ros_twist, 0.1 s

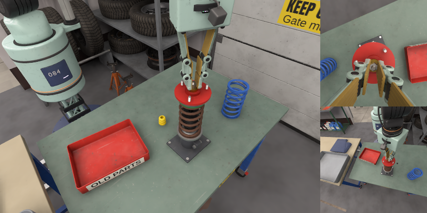R 860 236 325, 0 0 -100, -51 -86 0, 16. Camera 1141 -109 665, -56 43 -71, 66 75 -6

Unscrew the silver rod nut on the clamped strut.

twist: {linear: {x: 0.000, y: 0.000, z: 0.000}, angular: {x: 0.00, y: 0.00, z: 1.51}}
gripper: {position: 0.008}
